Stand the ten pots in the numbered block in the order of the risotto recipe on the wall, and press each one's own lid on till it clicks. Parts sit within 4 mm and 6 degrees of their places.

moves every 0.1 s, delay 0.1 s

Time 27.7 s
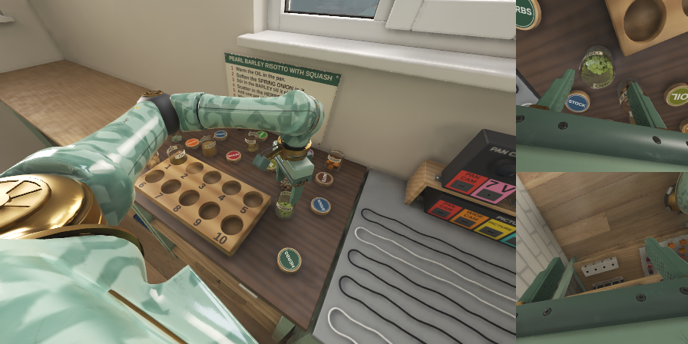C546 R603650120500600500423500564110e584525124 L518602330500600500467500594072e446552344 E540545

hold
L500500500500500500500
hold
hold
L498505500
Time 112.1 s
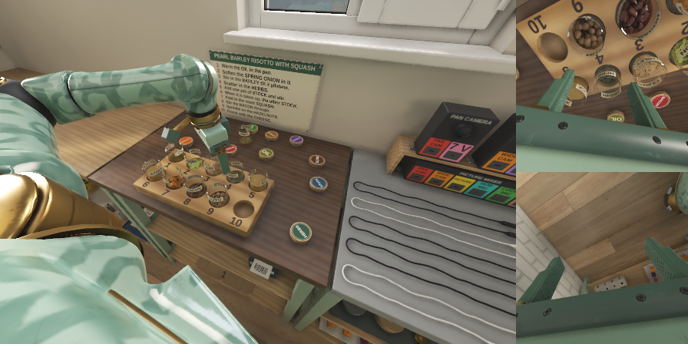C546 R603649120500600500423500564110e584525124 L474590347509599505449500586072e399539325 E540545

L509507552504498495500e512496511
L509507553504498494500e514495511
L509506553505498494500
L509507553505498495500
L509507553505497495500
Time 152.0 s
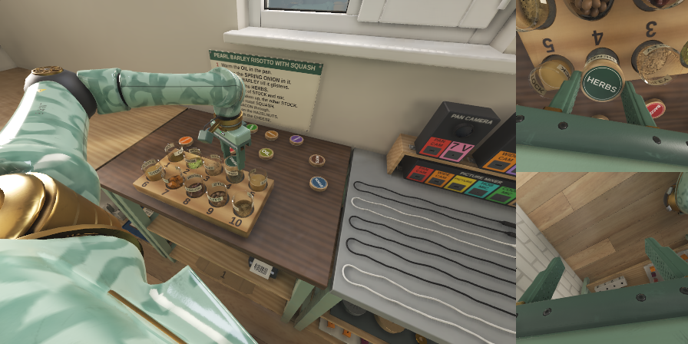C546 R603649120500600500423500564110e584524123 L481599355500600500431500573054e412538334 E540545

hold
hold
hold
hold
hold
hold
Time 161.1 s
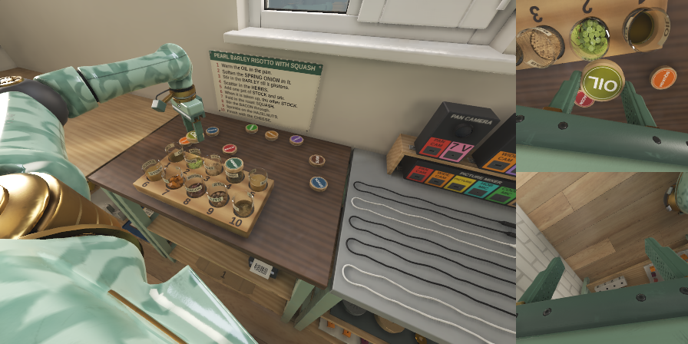C546 R603649120500600500423500564110e584524123 L444594383500600500432500573055e400540326 E540545

L461498494
L474501496
L487501498
hold
hold
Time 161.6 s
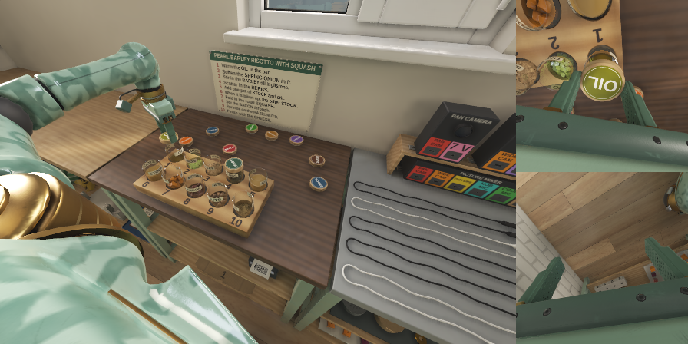C546 R603649120500600500423500564110e584524123 L426593380500600500432500573055e391541317 E540545

hold
hold
L500500500
hold
hold
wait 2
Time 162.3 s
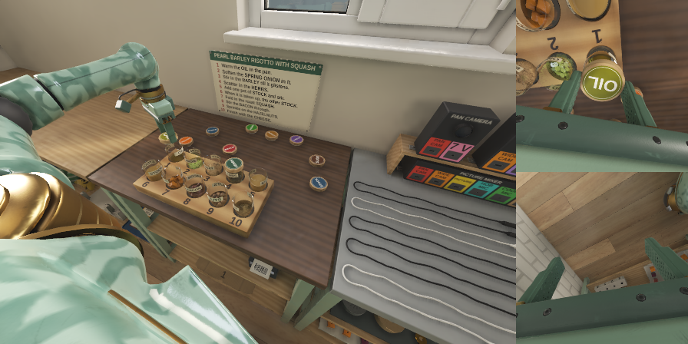C546 R603649120500600500423500564110e584524123 L426593380500600500432500573055e392541317 E540545

hold
hold
hold
hold
hold
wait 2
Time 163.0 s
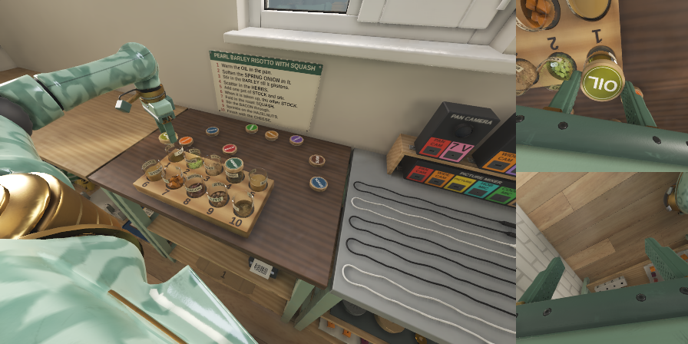C546 R603649120500600500423500564110e584524123 L426593380500600500432500573055e392541317 E540545

hold
hold
hold
hold
hold
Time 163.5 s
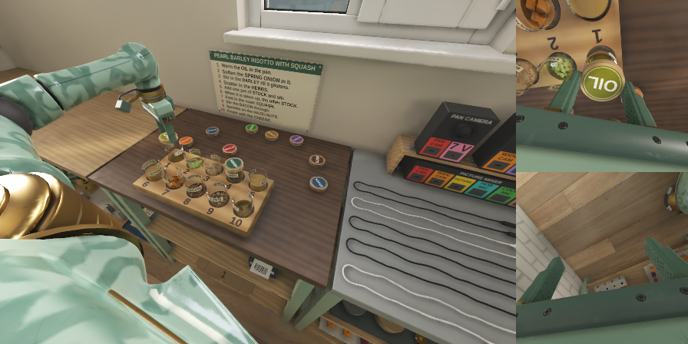C546 R603649120500600500423500564110e584524123 L426593380500600500432500573055e392541317 E540545

hold
hold
hold
hold
hold
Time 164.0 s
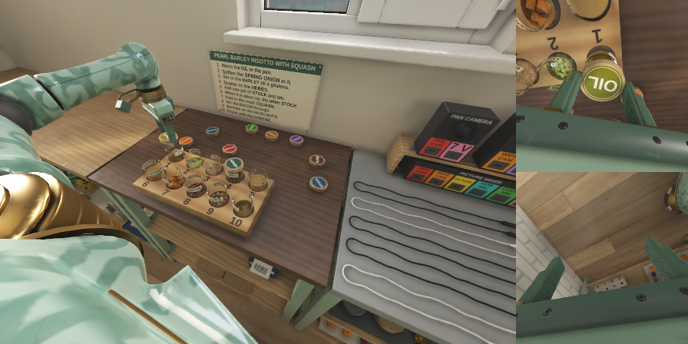C546 R603649120500600500423500564110e584524123 L426593380500600500432500573055e392541317 E540545

hold
hold
hold
hold
hold
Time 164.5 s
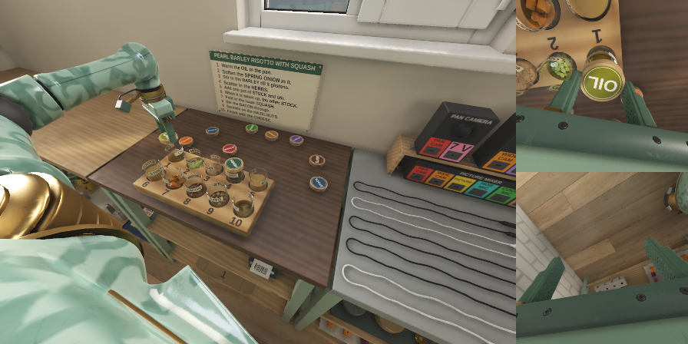C546 R603649120500600500423500564110e584524123 L426593380500600500432500573055e392541317 E540545

hold
hold
hold
hold
hold
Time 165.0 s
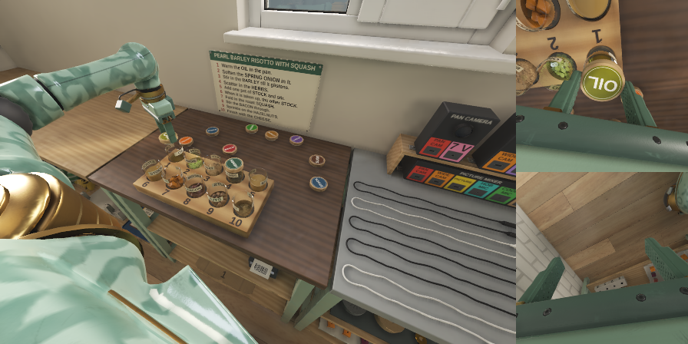C546 R603649120500600500423500564110e584524123 L426593380500600500432500573055e392541317 E540545

hold
hold
hold
hold
hold
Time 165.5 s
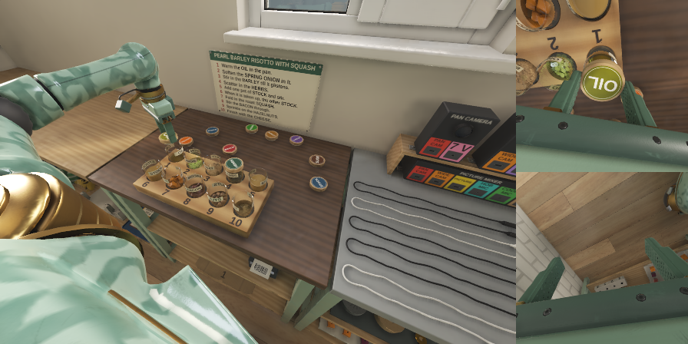C546 R603649120500600500423500564110e584524123 L426593380500600500432500573055e392541317 E540545

hold
hold
hold
hold
hold
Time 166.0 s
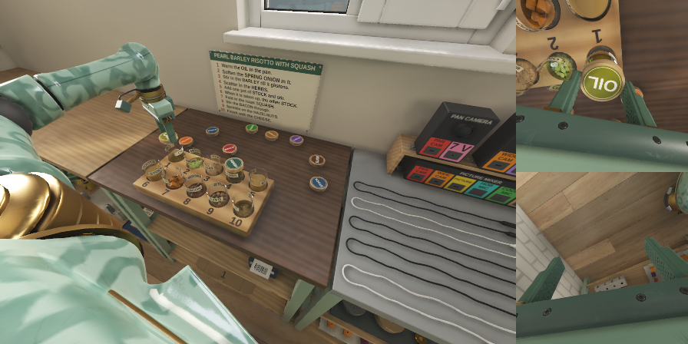C546 R603649120500600500423500564110e584524123 L426593380500600500432500573055e392541317 E540545

hold
hold
hold
L501506500
L502512500
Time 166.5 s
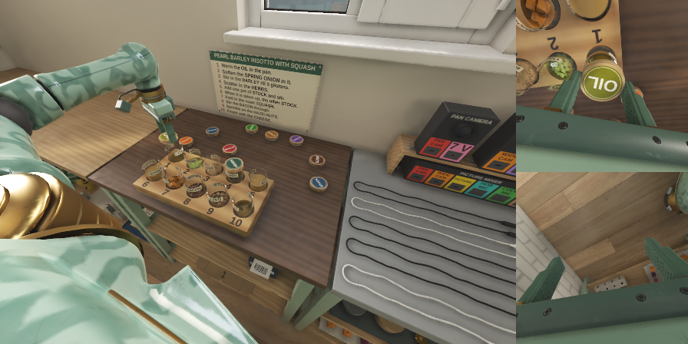C546 R603649120500600500423500564110e584524123 L426593381500600500432500573055e392541317 E540545

L501513500
L500511500
L500509500
L500508500
L500507500
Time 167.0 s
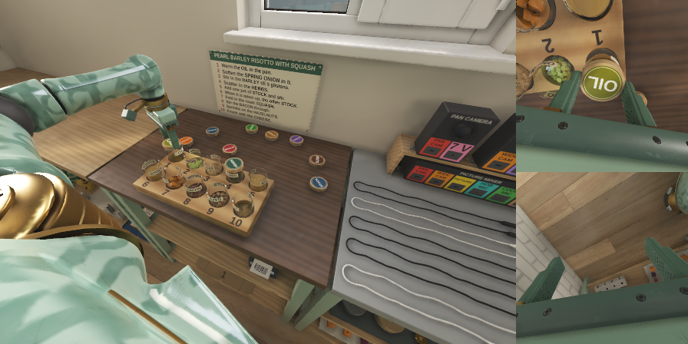C546 R603649120500600500423500564110e584524123 L427600381500600500432500573055e392541317 E540545

L500507500
L500507500
L499510500
hold
L499509500
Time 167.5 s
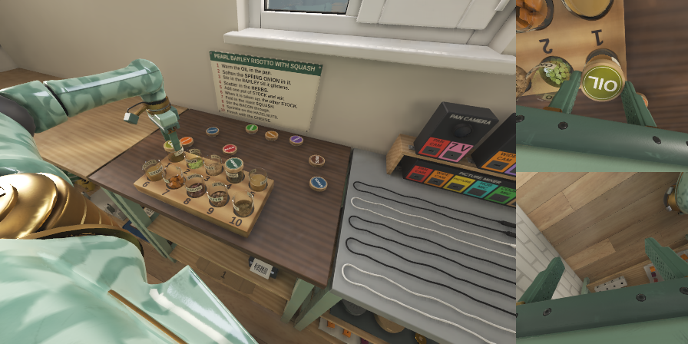C546 R603650120500600500423500564110e584525124 L427601381500600500432499573055e392541318 E540545

L499504500
L499499500
L499495500
L500491499
L500492499
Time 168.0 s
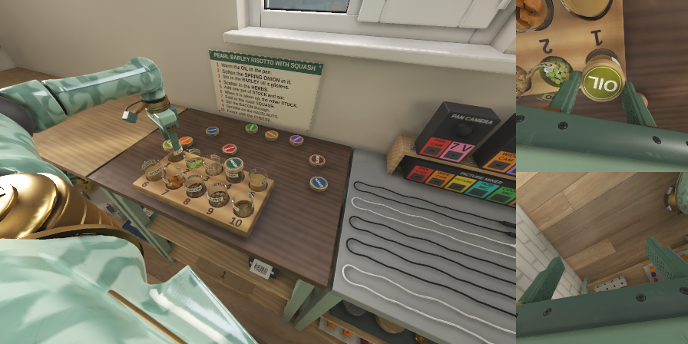C546 R603649120500600500423500564110e584524123 L427600380500600500432500573055e392541317 E540545

hold
L500499500
hold
hold
hold
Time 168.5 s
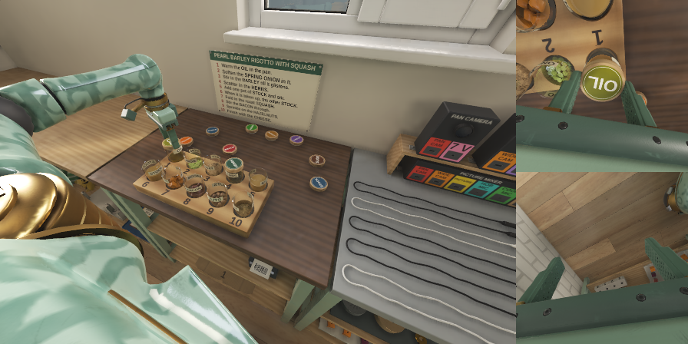C546 R603649120500600500423500564110e584524123 L427599380500600500432500573055e392541317 E540545

hold
hold
hold
hold
hold
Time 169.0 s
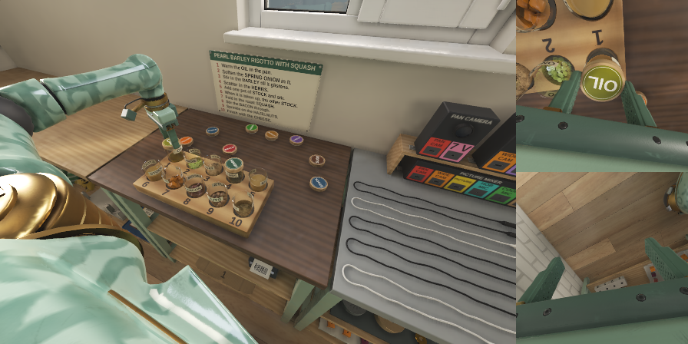C546 R603649120500600500423500564110e584524123 L427599380500600500432500573055e392541317 E540545

hold
hold
hold
hold
hold
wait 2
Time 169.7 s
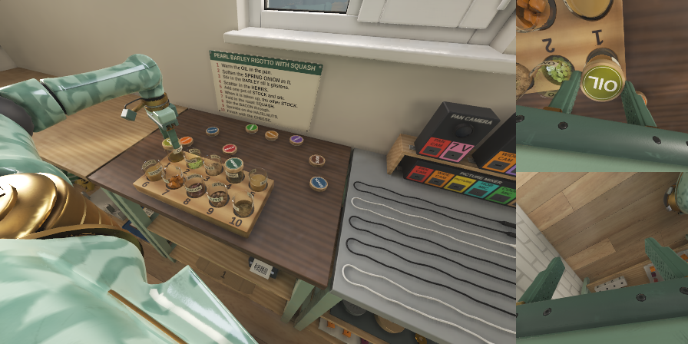C546 R603649120500600500423500564110e584524123 L427599380500600500432500573055e392541317 E540545

L500503500
L500506500
L500505500
L500502500500500500513
hold
